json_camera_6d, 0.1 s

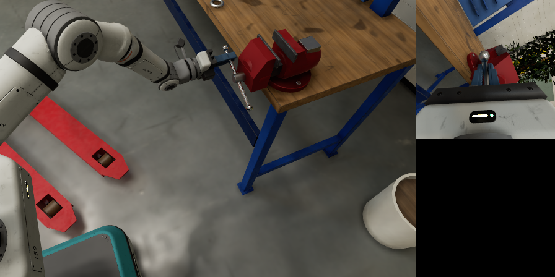R 74 -264 897, 90 -34 26, 22 -16 -96, 12. Camera 1597, 4 -52 -85
{"arm": {"position": [0.074, -0.264, 0.897], "rotation": [-0.368, -0.927, 0.072, 0.216, -0.161, -0.963], "gripper": 0.012}}

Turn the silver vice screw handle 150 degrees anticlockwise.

{"arm": {"position": [0.070, -0.259, 0.907], "rotation": [-0.402, -0.883, 0.241, 0.143, -0.321, -0.936], "gripper": 0.000}}
